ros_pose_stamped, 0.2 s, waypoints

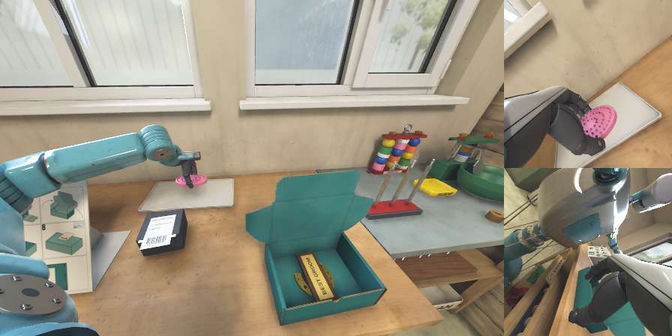R 418 -250 120, 11 49 -86, -57 75 35, 64, tips 15 7 125, 21 87 126, 4 86 126. L 480 504 152, 11 -4 -99, -76 -65 -6, 51, tips 15 -14 124, 22 -79 125, 5 -80 125. Base. Head 32 30. Camera 161 48 495, 73 46 -50, 53 -85 0
right_pose: {position: {x: 0.4182, y: -0.2496, z: 0.1196}, orientation: {x: -0.276, y: 0.925, z: 0.226, w: 0.129}}
right_gripper: {position: 0.0642}
right_thumb: {thumb_x: 0.0147, thumb_y: 0.0073, thumb_z: 0.1247}
right_index: {index_x: 0.0212, index_y: 0.0866, index_z: 0.1257}
right_middle: {middle_x: 0.0043, middle_y: 0.0864, middle_z: 0.1257}
left_pose: {position: {x: 0.4798, y: 0.5040, z: 0.1522}, orientation: {x: -0.907, y: 0.418, z: -0.056, w: 0.006}}
left_gripper: {position: 0.0512}
left_thumb: {thumb_x: 0.0152, thumb_y: -0.0136, thumb_z: 0.1242}
left_index: {index_x: 0.0216, index_y: -0.0794, index_z: 0.1254}
left_middle: {middle_x: 0.0045, middle_y: -0.0802, middle_z: 0.1248}
base: {forward: 0.0000, left: 0.0000, turn_left: 0.000}
head: {pan: 0.559, tilt: 0.525}

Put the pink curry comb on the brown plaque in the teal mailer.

right_pose: {position: {x: 0.4185, y: -0.2497, z: 0.1194}, orientation: {x: -0.276, y: 0.925, z: 0.226, w: 0.129}}
right_gripper: {position: 0.0644}
right_thumb: {thumb_x: 0.0148, thumb_y: 0.0072, thumb_z: 0.1249}
right_index: {index_x: 0.0212, index_y: 0.0868, index_z: 0.1257}
right_middle: {middle_x: 0.0043, middle_y: 0.0866, middle_z: 0.1257}
left_pose: {position: {x: 0.4653, y: 0.4487, z: 0.1729}, orientation: {x: -0.826, y: 0.562, z: -0.051, w: -0.012}}
left_gripper: {position: 0.0363}
left_thumb: {thumb_x: 0.0164, thumb_y: -0.0353, thumb_z: 0.1203}
left_index: {index_x: 0.0211, index_y: -0.0653, index_z: 0.1233}
left_middle: {middle_x: 0.0045, middle_y: -0.0712, middle_z: 0.1230}
head: {pan: 0.557, tilt: 0.526}
